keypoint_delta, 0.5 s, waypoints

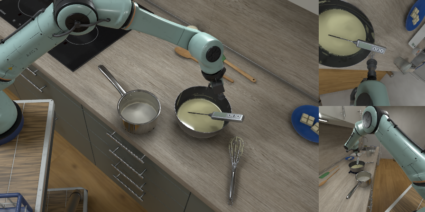R 249 870 665, 39 90 -19, 92 -37 12, 40. Camera 1973, 4 81 58, 100 -5 0

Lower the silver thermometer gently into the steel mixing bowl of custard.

R499472499498500502498500502
